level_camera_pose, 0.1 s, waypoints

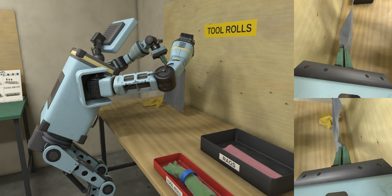R 216 157 1455, 2 74 68, 87 -35 36, 3. L 131 160 1669, 48 75 -46, -87 34 -36, 2. Base. Camera 501, -1 24 97, 100 2 0
R554539614502574568587465536003 L533540667548575454413534464002 B500500500

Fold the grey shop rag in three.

R564541617502574568587465536006 L543542671548575454413533464005
